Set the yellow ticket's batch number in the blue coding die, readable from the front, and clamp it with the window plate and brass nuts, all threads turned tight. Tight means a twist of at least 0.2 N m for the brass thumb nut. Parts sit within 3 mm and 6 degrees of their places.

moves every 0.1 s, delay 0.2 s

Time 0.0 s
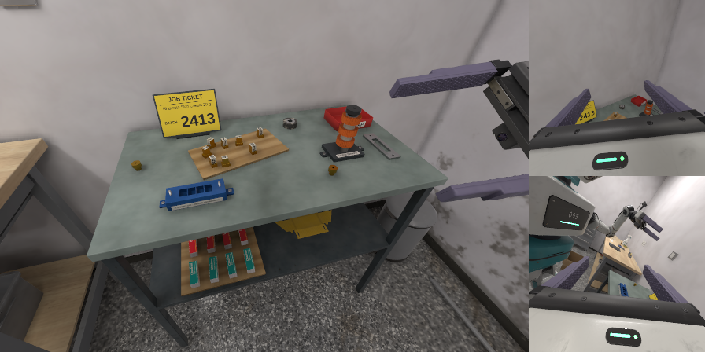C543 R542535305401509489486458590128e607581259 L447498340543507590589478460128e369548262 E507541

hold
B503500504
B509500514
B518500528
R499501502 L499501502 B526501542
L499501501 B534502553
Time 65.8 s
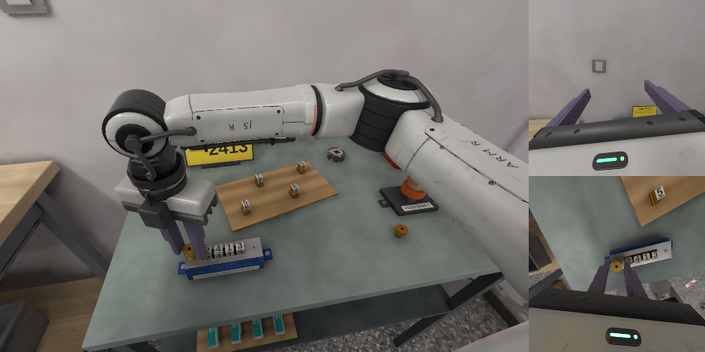C543 R465600307500600500599500488033e539535319 L403498304498507600597478504128e368547199 E480541

R500500500500449500500
R500500500500448500500
R500500500500448500500
R500500499500449500500
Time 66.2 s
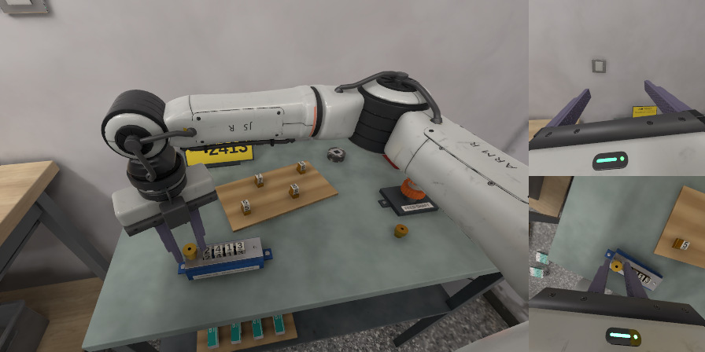C543 R465600307500600500579500561033e539535319 L403498304498507600597478504128e368547199 E480541

R500500500500449500500
R500500500500449500500
R500500500500449500500
R500500500500449500500
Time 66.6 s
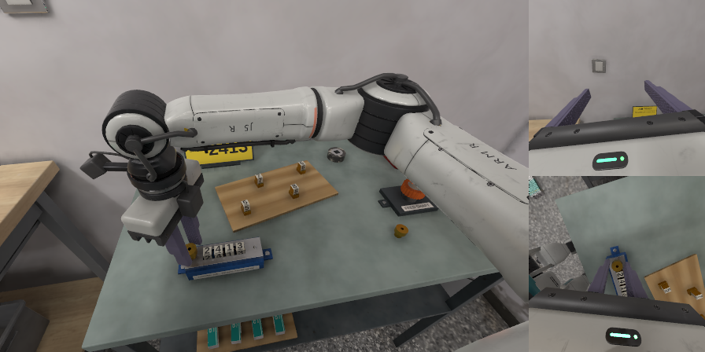C543 R465600307500600500512500599033e539536319 L403498304498507600597478504128e368547199 E480541

R500500500500449500500
R500500500501449500500
R500500500501449500500
R500500500500449499500
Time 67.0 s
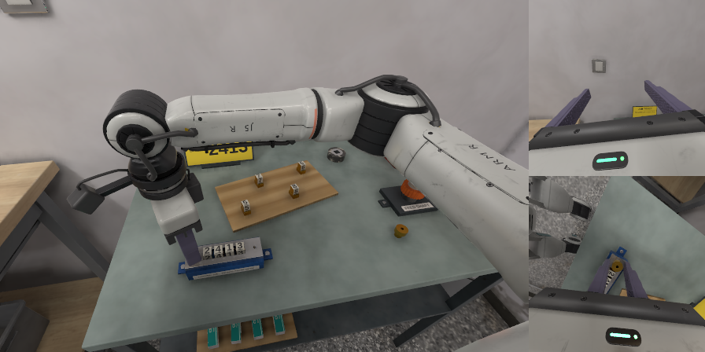C543 R465600307500600500439500579033e539536319 L403498304498507600597478504128e368547199 E480541

R500500501500449499500
R500500500500448500500
R500500500500448500500
R500500500501449500500
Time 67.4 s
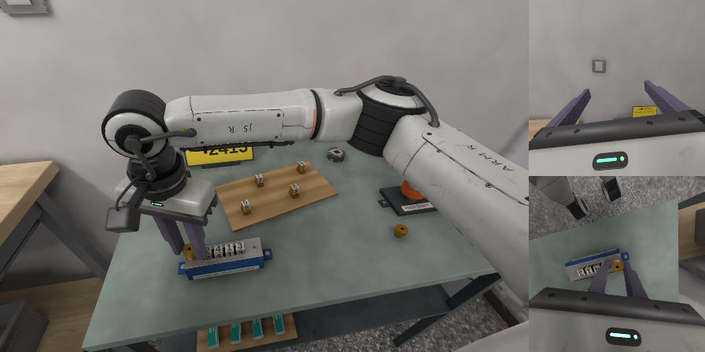C543 R465600307500600500401500513033e539537319 L403498304498507600597478504128e368547199 E480541

R500500500501449500500
R500500500500449500500
R500500500500449499500
R500500500500461499500
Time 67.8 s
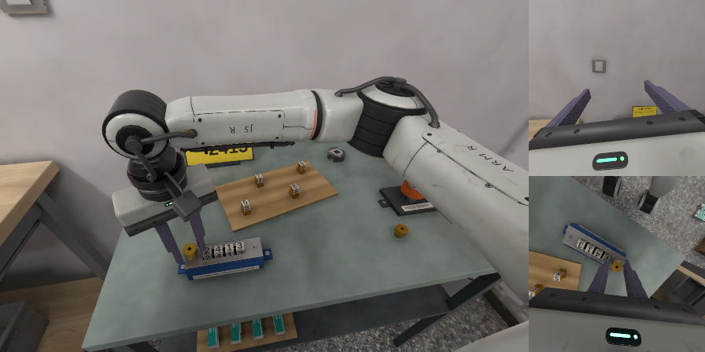C543 R465600307500600500421500438033e539537319 L403498304498507600597478504128e368547199 E480541

R500500500500481500500
hold
hold
hold
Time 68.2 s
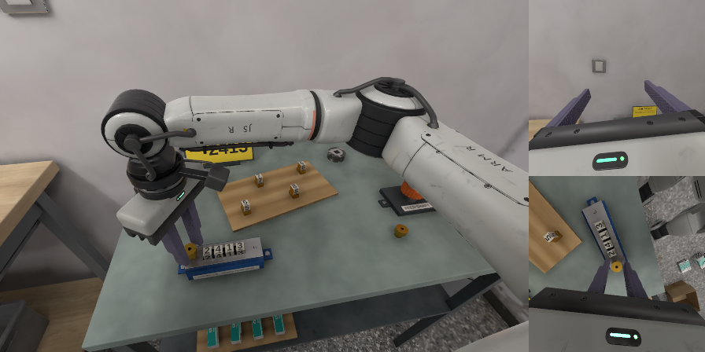C543 R465600307500600500466500406033e539537319 L403498304498507600597478504128e368547199 E480541

R500500500500500500467
hold
hold
hold
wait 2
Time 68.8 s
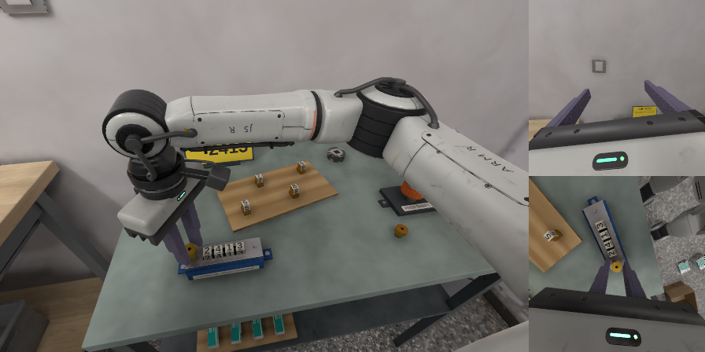C543 R465600307500600500466500406024e539537319 L403498304498507600597478504128e368547199 E480541

R500500500500512500500
R500500500500533500500
R500500500500547500500
R500500500500551500500
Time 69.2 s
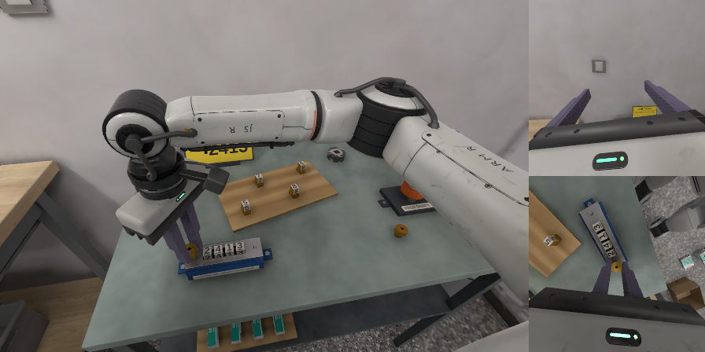C543 R465600307500600500459500409023e539537319 L403498304498507600597478504128e368547199 E480541

R500500500500551500500
R500500500500551500500
R500500500500551500500
R500500500500551500500
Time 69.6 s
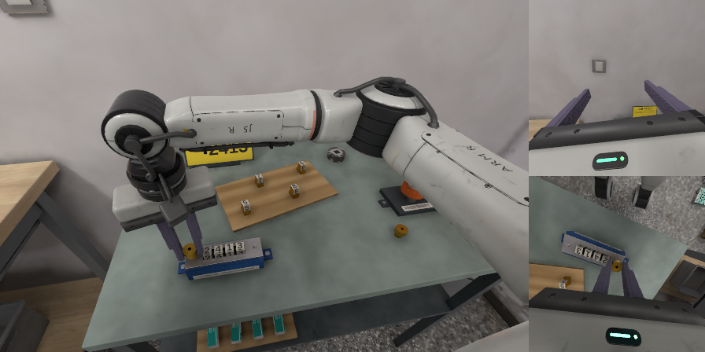C543 R465600307500600500405500470023e539537319 L403498304498507600597478504128e368547199 E480541

R500500500500551500500
R501500500500552501500
R501500500500552501500
R501500500500551500500
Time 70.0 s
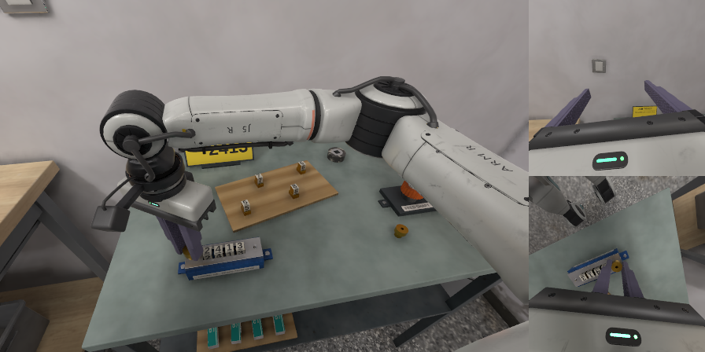C543 R465600307500600500411500546023e538537319 L403498304498507600597478504128e368547199 E480541

R501500500500551500500
R501500500500551500500
R501500500500551500500
R501500500500551501500e501495500
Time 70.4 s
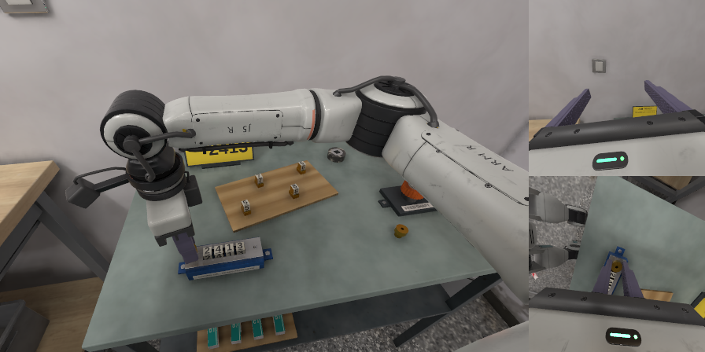C543 R465600307500600500470500595023e538537319 L403498304498507600597478504128e368547199 E480541

R501500500500552501500
R501500500500552500500
R501500499499551500500
R501500499499551500500
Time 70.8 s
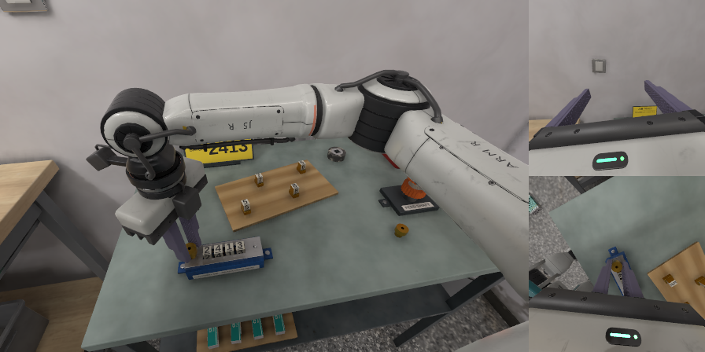C543 R465599307500600500546500589023e539535319 L403498304498507600597478504128e368547200 E480541

R501500499500551500500
R501500499500551500500
R501500499499551500500
R501500499499551500500
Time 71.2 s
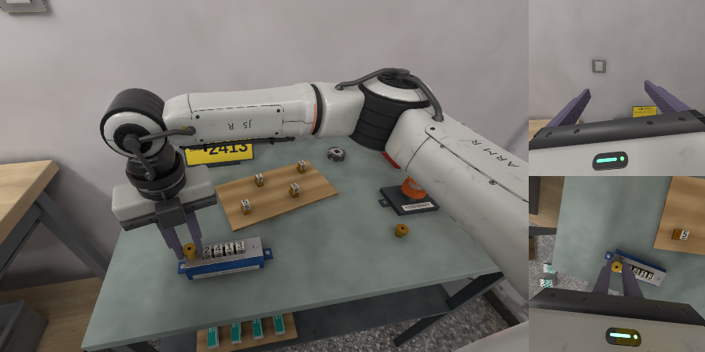C543 R465599307500600501595500530023e539534319 L403498304498507600597478504128e368547200 E480541

R500500499499551501500
R500500499500552501500
R500500499500552500500
R500500499500551501500
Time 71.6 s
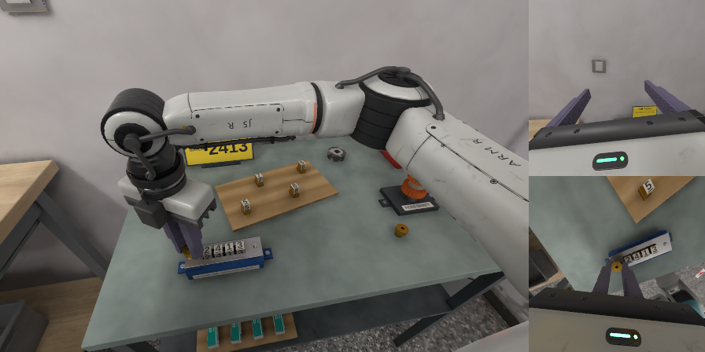C543 R465599307500600500593500463023e539534319 L403498304498507600597478504128e368547200 E480541

R500500499500539501500
R500500499499519500500
hold
hold
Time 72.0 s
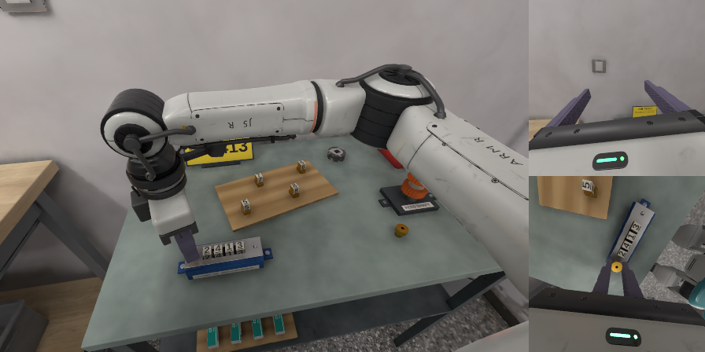C543 R465599307500600500543500410023e539533319 L403498304498507600597478504128e368547200 E480541

R500500499500500500510
hold
hold
hold
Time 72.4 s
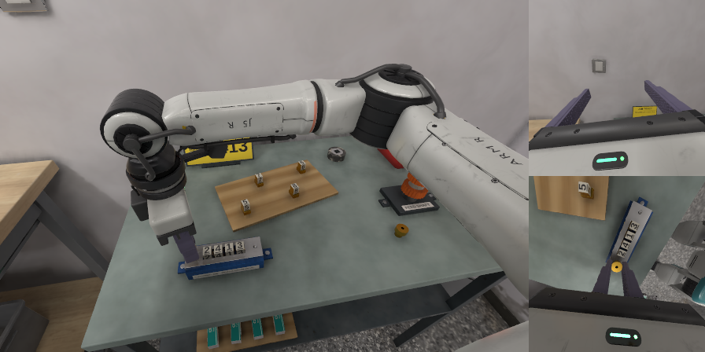C543 R465599307500600501542500409023e539533319 L403498304498507600597478504128e368547200 E480541

hold
hold
R500500501500496500500
R500500501500478500500
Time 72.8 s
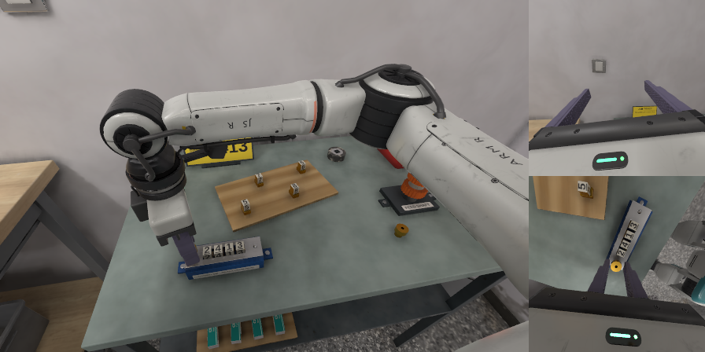C543 R465599307500600500542500409033e539533319 L403498304498507600597478504128e368547200 E480541

R500500500500459500500
R500500500500450500500
R500500500500449500500
R500500500500449500500
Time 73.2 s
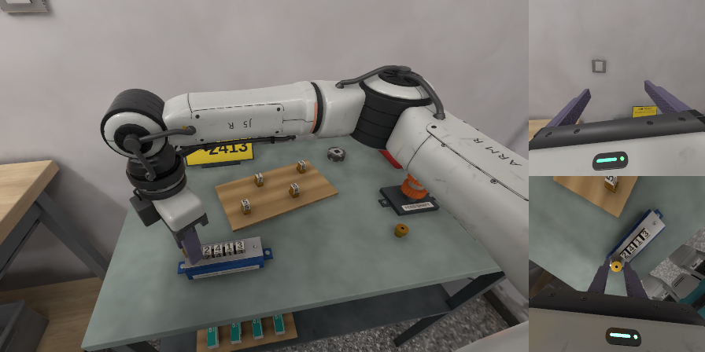C543 R465599307500600500569500427033e539533319 L403498304498507600597478504128e368547200 E480541

R500500501500449500500
R500500501500449500500
R500500500501449500500
R500500500501448500500
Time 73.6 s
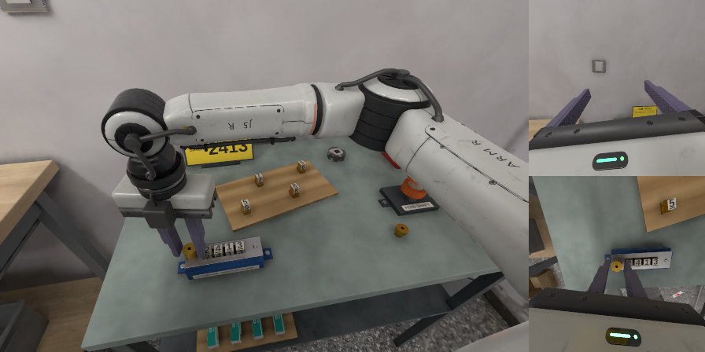C543 R465599307500600500600500497033e539534319 L403498304498507600597478504128e368547200 E480541

R500500500500448500500
R500500500500449500500
R500500500500449500500
R500500500500449500500
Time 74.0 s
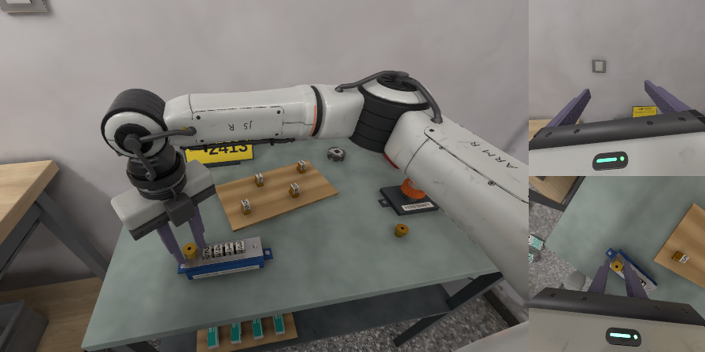C543 R465599307500600500565500576033e539535319 L403498304498507600597478504128e368547200 E480541

R500500500500449500500
R500500500500449500500
R500500500500449500500
R500500500500449500500
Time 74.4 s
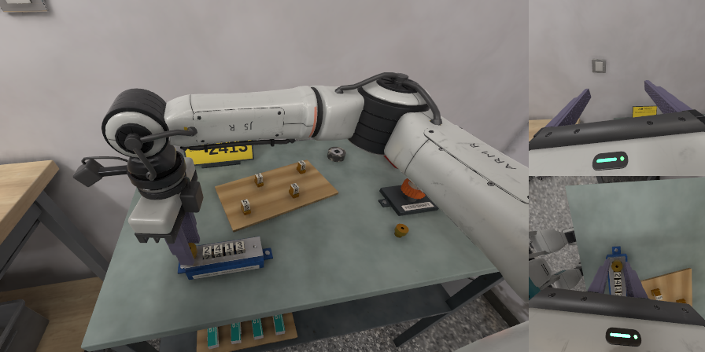C543 R465599307500600500493500600033e539536319 L403498304498507600597478504128e368547200 E480541

R500500500500449500500
R500500500501449500500
R500500500501448500500
R500500500500448499500
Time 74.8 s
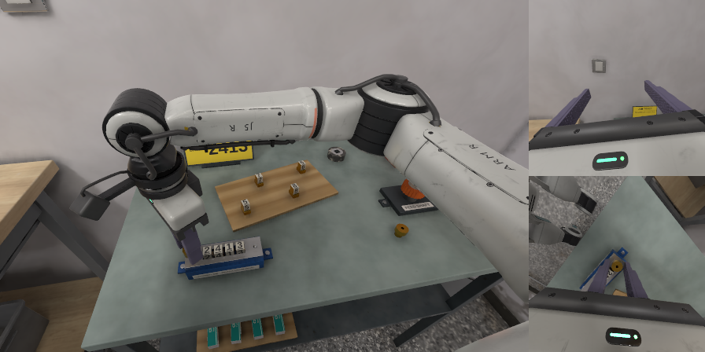C543 R465599307500600500425500566033e539536319 L403498304498507600597478504128e368547200 E480541

R500500500500449499500
R500500500500449500500
R500500500500449500500
R500500500500449500500
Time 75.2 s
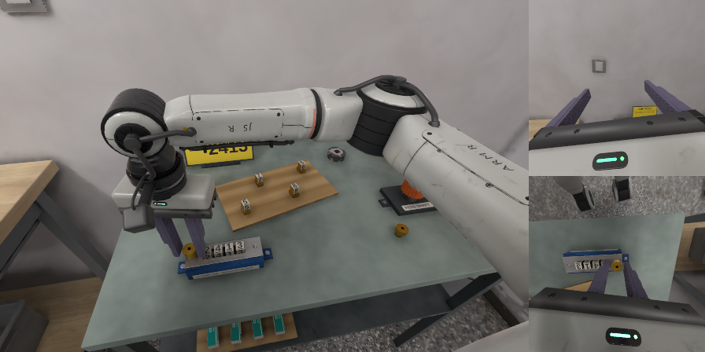C543 R465599307500600500400500493033e539536319 L403498304498507600597478504128e368547200 E480541

R500500500501449500500
R500500500501449500500
R500500500500452500500
R500500500500470500500
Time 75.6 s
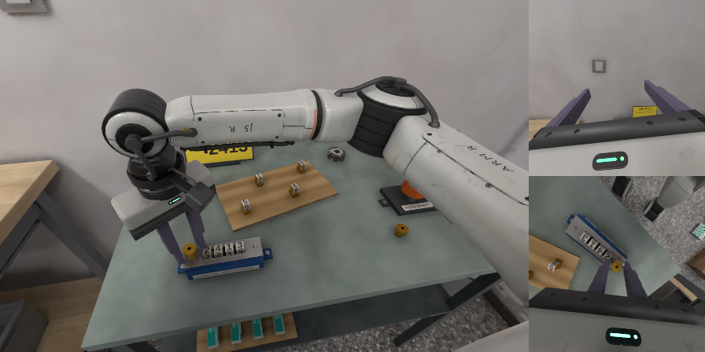C543 R465599307500600500434500424033e539537319 L403498304498507600597478504128e368547200 E480541

hold
hold
hold
R500500500500500499467
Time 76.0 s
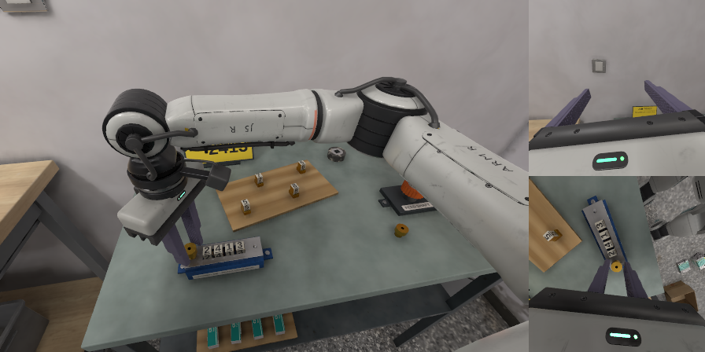C543 R465599307500600500466500406033e539537319 L403498304498507600597478504128e368547200 E480541

hold
R500500500500500500500
hold
hold
hold
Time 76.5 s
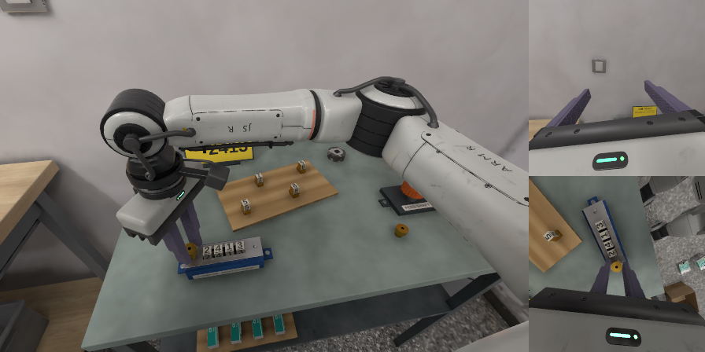C543 R465599307500600500466500406024e539537319 L403498304498507600597478504128e368547200 E480541

R500500500500512500500
R500500500500533500500
R500500500500546500500
R500500500500550501500
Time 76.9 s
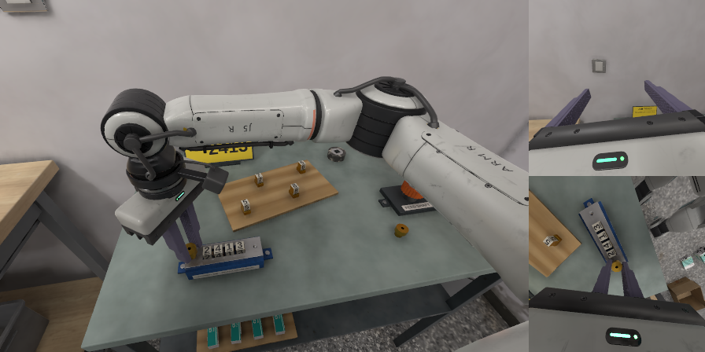C543 R465599307500600500452500412023e538537319 L403498304498507600597478504128e368547200 E480541

R500500500500551501500
R500500500500552500500
R500500500500552500500
R500500500500551500500
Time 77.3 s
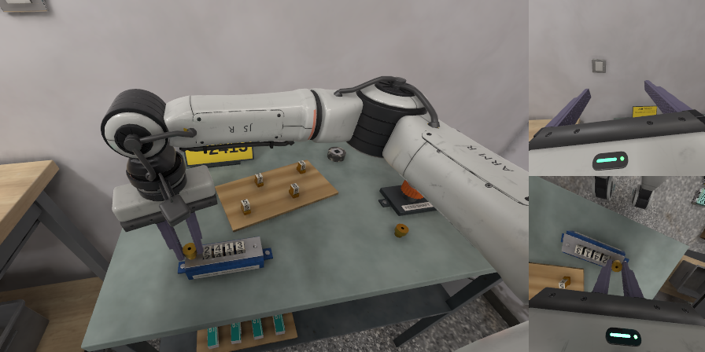C543 R465600307500600500405500470023e539537319 L403498304498507600597478504128e368547200 E480541

R500500500500551500500
R501500500500551501500
R501500500500551501500
R501500500500551500500
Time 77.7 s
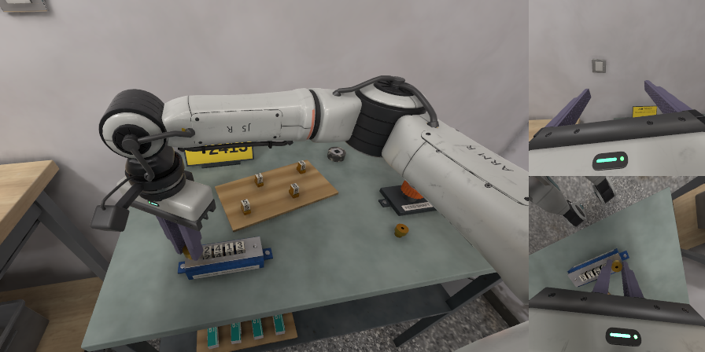C543 R465600307500600500411500546023e538537319 L403498304498507600597478504128e368547200 E480541

R501500500500551500500
R501500500500552501500
R501500500500552501500e501495500
R501500500500551500500
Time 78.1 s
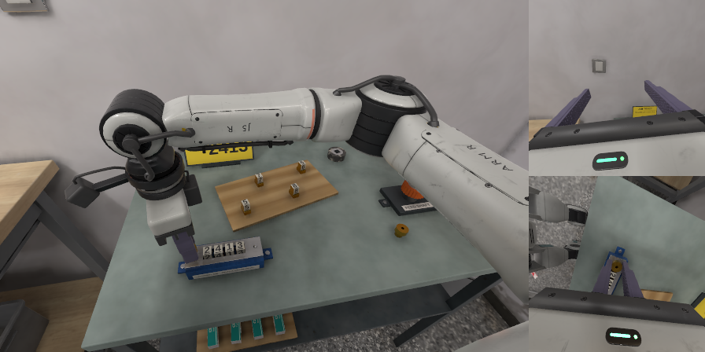C543 R465600307500600500469500595023e538536319 L403498304498507600597478504128e368547200 E480541

R501500500500551500500
R501500500500551500500
R501500499500551500500
R501500499500551500500
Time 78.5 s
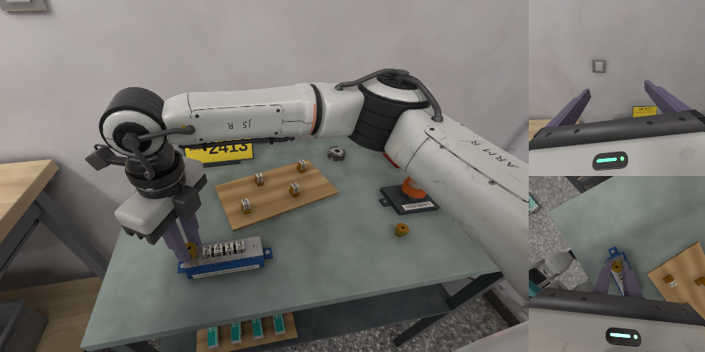C543 R465599307500600500546500589023e539534319 L403497304498507600597478504128e368547200 E480541

R501500499500551501500
R501500499500551501500
R501500499499551500500
R501500499499552500500
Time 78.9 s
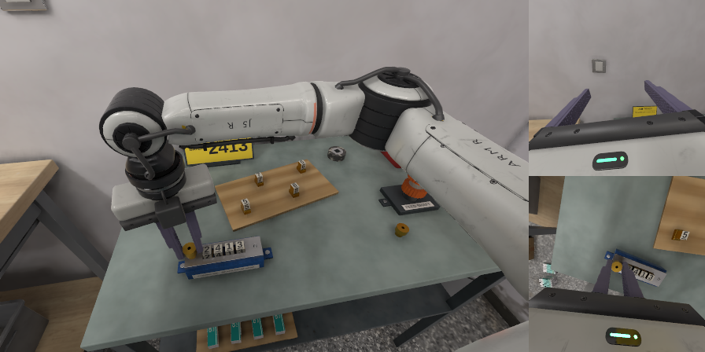C543 R465599307500600501595500531023e539534319 L403497304498507600597478504128e368547200 E480541

R501500499499552501500
R500500499499551501500
R500500499499551500500
R500500499500551500500
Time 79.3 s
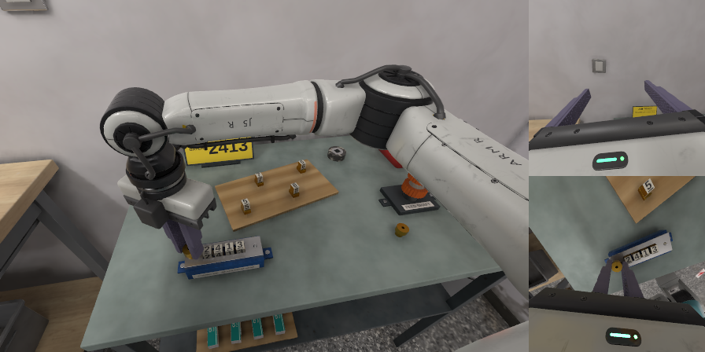C543 R465599307500600500593500463023e539533319 L403497304498507600597478504128e368547200 E480541

R500500499500539501500
R500500499500519501500
hold
hold
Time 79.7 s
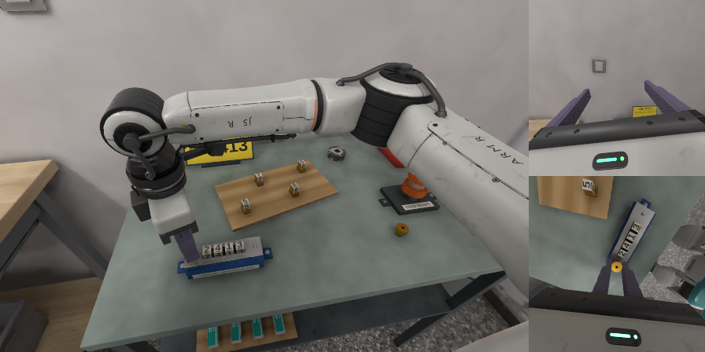C543 R465599307500600500544500410023e539533319 L403497304498507600597478504128e368547200 E480541

R500500499500499500510
hold
hold
hold
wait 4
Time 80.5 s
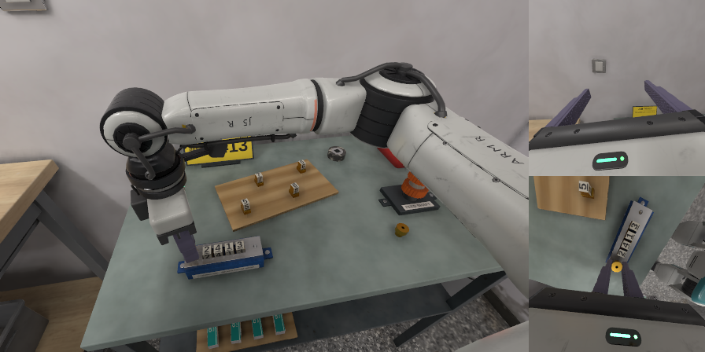C543 R465599307500600500542500409023e539532319 L403497304498507600597478504128e367547200 E480541

R500500501500496500500
R500500501500478500500
R500500500500459500500
R500500500500451500500
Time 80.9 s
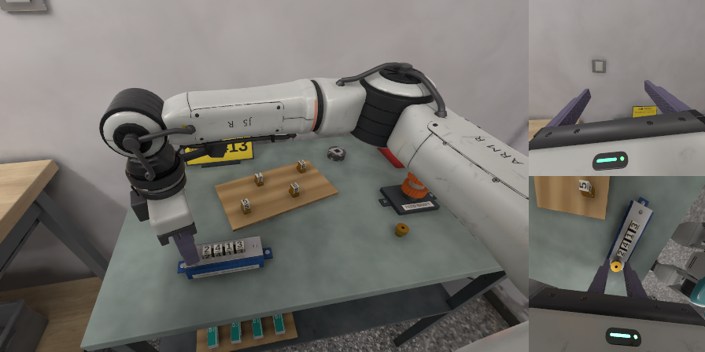C543 R465599307500600500543500410033e539533319 L403497304498507600597478504128e367547200 E480541

R500500500500449500500
R500500500500449500500
R500500500500449500500
R500500500500449500500
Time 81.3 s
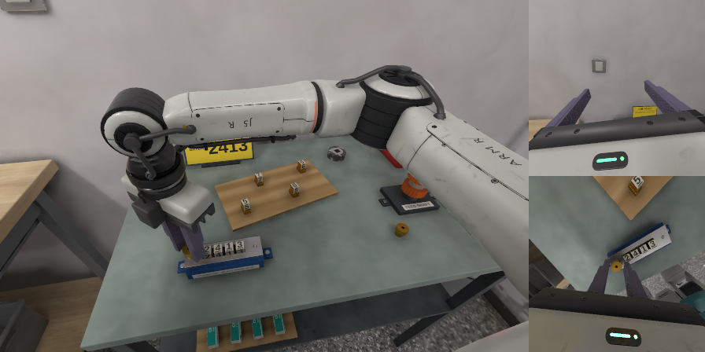C543 R465599307500600500592500460033e539533319 L403497304498507600597478504128e367547200 E480541

R500500501501449500500
R500500501501448500500
R500500500500448500500
R500500500500449500500
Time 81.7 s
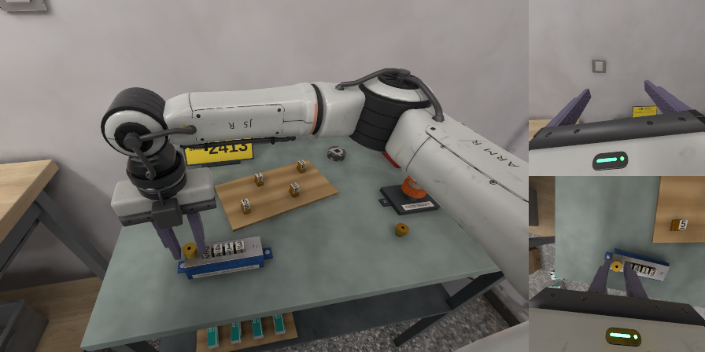C543 R465599307500600500593500536033e539534319 L403497304498507600597478504128e367547200 E480541

R500500500500449500500
R500500500500449500500
R500500500500449500500
R500500500500449500500
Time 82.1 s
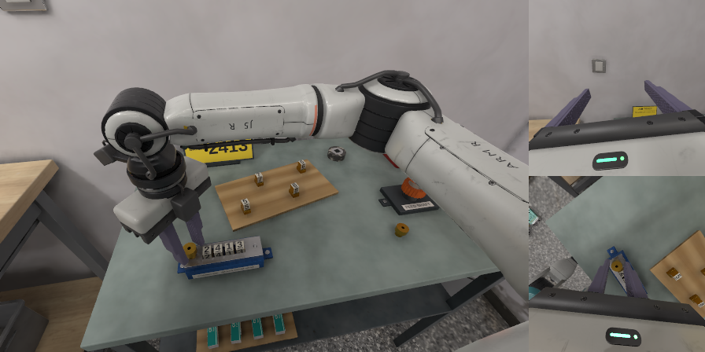C543 R465599307500600500549500587033e539535319 L403497304498507600597478504128e367547200 E480541

R500500500500449500500
R500500500500449500500
R500500500500449500500
R500500500501449500500
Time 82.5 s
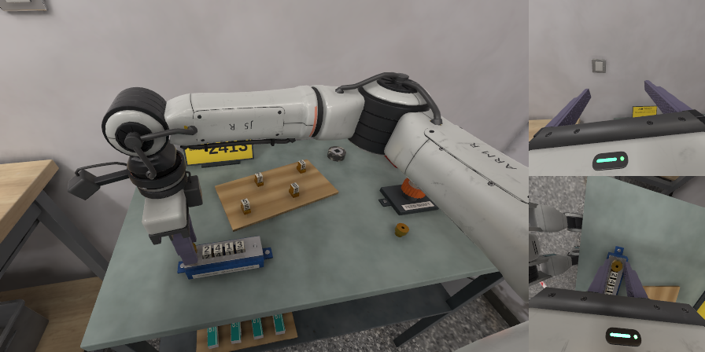C543 R465599307500600500464500593033e539536319 L403497304498507600597478504128e367547200 E480541

R500500500501448500500
R500500500500448499500
R500500500500449499500
R500500500500449500500
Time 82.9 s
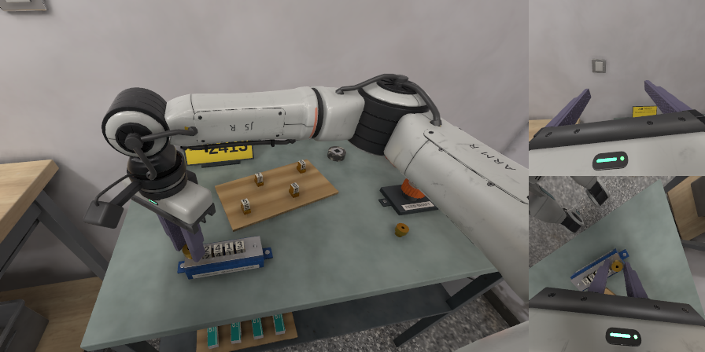C543 R465599307499600500408499540033e539536319 L403497304498507600597478504128e367547200 E480541

R500500500500449500500
R500500500500449500500
R500500500501449500500
R500500500501449500500
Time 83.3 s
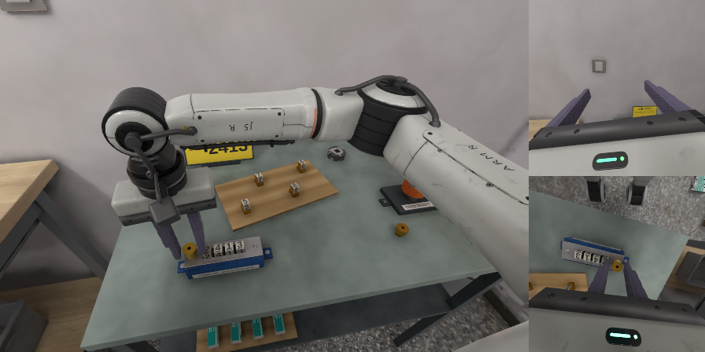C543 R465599307500600500407500464033e539537319 L403497304498507600597478504128e367547200 E480541

R500500500500452500500
R500500500500470500500
hold
hold
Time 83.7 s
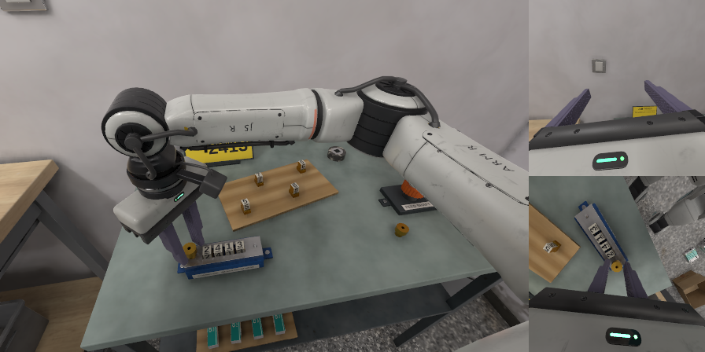C543 R465599307500600500458500409033e539537319 L403497304498507600597478504128e367547200 E480541

hold
R500500500500500500467
hold
hold
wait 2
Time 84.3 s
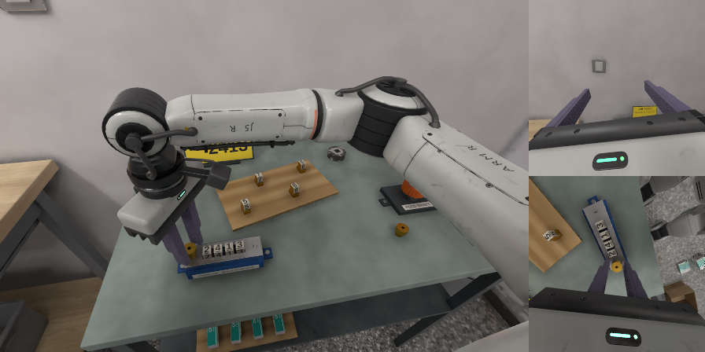C543 R465599307500600500466500406033e539537319 L403497304498507600597478504128e367547200 E480541

hold
R500500500500512500500
R500500500500533500500
R500500500500546500500
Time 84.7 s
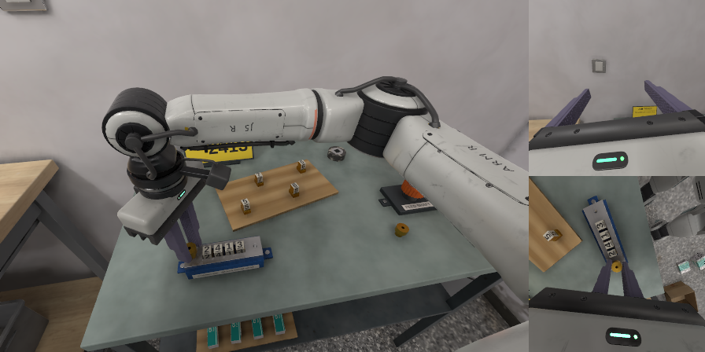C543 R465599307500600500466500406023e539537319 L403497304498507600597478504128e367547200 E480541

R500500500500550500500
R500500500499551500500
R500500500499552500500
R500500500500552500500
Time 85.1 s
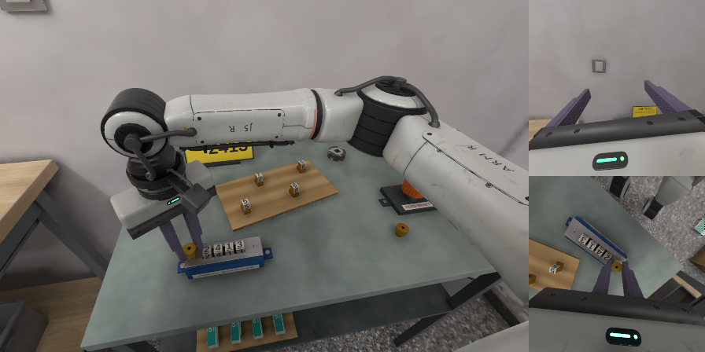C543 R465599307500600500424500435023e539537319 L403497304498507600597478504128e367547200 E480541

R500500501500551500500
R500500501500551501500
R501500501500551501500e503496501
R501500500500551501500
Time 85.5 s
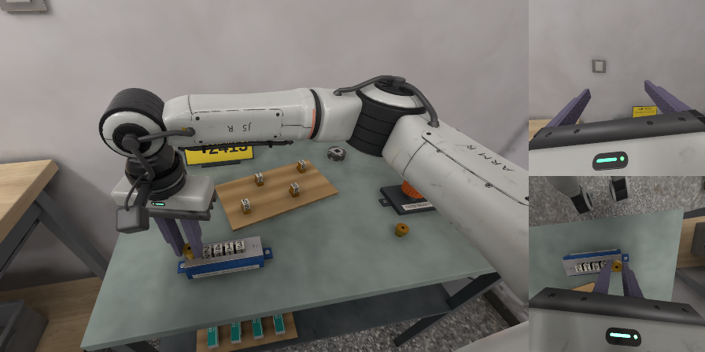C543 R465599307500600500400500508023e538536319 L403497304498507600597478504128e368547200 E480541

R501500500500552500500
R501500500500552500500
R501500500500551500500
R501500500500551500500
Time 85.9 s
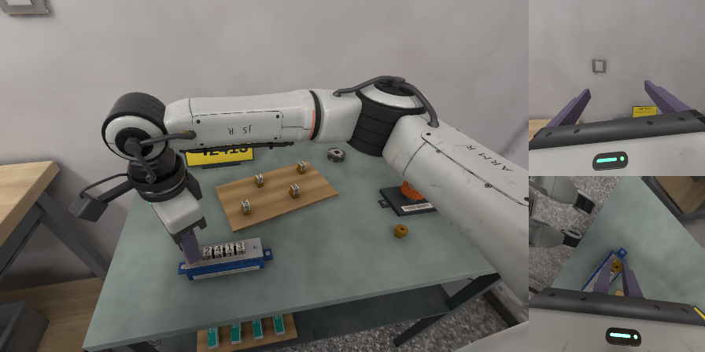C543 R465600307500600500443500582023e538537319 L403499304498507600597477504128e368548199 E480541

R501500500500551501500
R501500500500551501500
R501500500500551500500
R501500499500551500500
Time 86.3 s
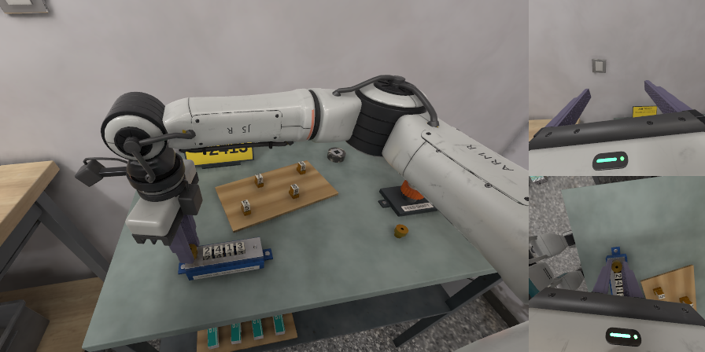C543 R465600307500600500518500598023e538536319 L403499304498507600597478504128e368547199 E480541

R501500499500552500500
R501500499499552500500
R501500499499551500500
R501500499500551500500
